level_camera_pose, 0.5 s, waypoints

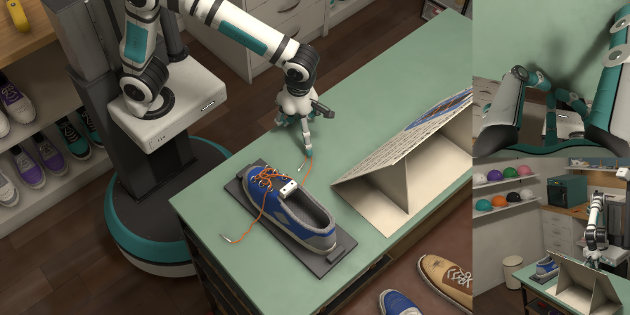R 71 1099 904, -4 99 14, -100 -5 6, 12, tips 0 -14 132, 113 -37 129, 8 12 132, -8 11 132, -112 -36 130. Base. Camera 1114, -7 81 58, 100 8 0
R518775476496599514400495506012t500500500i500500500m500500500r500500500l500500500 B500500500

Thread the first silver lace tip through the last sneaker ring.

R515769467500600503402501482018t500497500i499501501m502502500r498502500
